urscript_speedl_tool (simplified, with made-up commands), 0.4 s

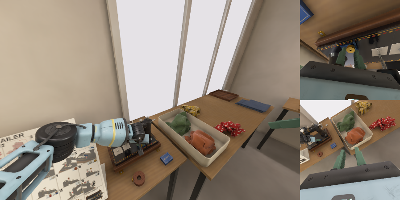R 415 214 251, -16 73 66, 97 1 23, 30. L -62 574 471, 1 93 38, -100 0 4, 25. Base. Camera 1463, 0 45 89, 100 0 0

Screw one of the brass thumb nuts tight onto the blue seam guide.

right: speedl(in_tool([0.000, 0.000, 0.000, 0.00, 0.00, 0.00]), a=5)
right: rq_move(186)
left: speedl(in_tool([0.001, 0.000, 0.000, -0.10, -0.01, -0.28]), a=5)
left: rq_move(165)
set_base([0.000, 0.000, 0.000])
